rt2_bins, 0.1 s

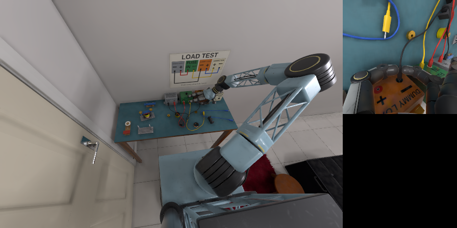R 649 -156 829, 4 55 -83, 1 83 55, 5, tips 0 -15 156, 30 125 156, 0 13 160, -30 122 159. Camera 12 195 1665, 55 -8 -83, -15 -99 0

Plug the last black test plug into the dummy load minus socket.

0 129 128 128 128 128 128 255 128 128 128 128 128 128 128 128 128 128 128 128
